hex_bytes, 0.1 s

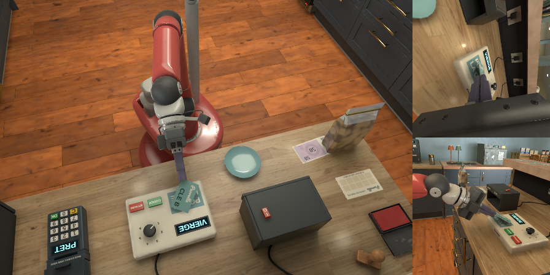R -55 664 319, 19 49 -85, 10 -87 -48, 1. Camera 734, 1 83 55, 100 -1 0

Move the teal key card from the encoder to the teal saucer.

8018497EA800800800F8F
